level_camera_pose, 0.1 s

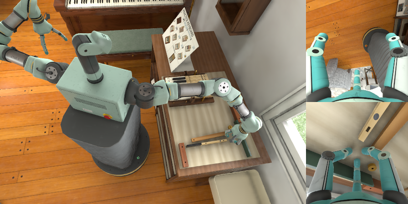R 564 1058 322, 0 100 0, -16 0 99, 28, tips 0 -22 146, 19 11 147, -19 11 147. L -580 782 814, 0 100 0, 91 0 42, 142, tips 0 82 147, 71 -41 147, -71 -41 147. Base. Camera 1082, 4 88 47, 100 -5 0
R641765331500600500484500599028t500500500i500500500m500500500 L355695454500600500591500542142t500500500i500500500m500500500 B500500500

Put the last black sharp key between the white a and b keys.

R641761331500600500483500599029 L355695453
